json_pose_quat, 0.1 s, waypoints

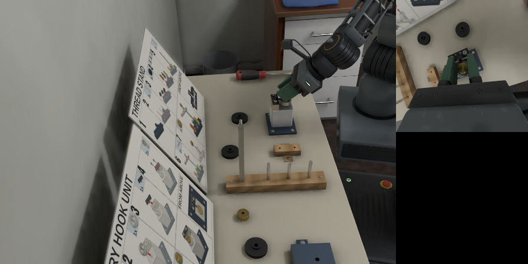R 349 232 116, 71 1 -71, -1 -100 -2, 23. Base. Camera 289 1244 807, 24 -74 -63, -97 -24 -8
{"arm": {"position": [0.349, 0.232, 0.116], "rotation": [0.008, -0.924, 0.007, -0.382], "gripper": 0.023}, "base": [0.000, 0.000, 0.000]}

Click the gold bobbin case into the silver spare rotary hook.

{"arm": {"position": [0.349, 0.232, 0.112], "rotation": [0.008, -0.924, 0.001, -0.383], "gripper": 0.000}}
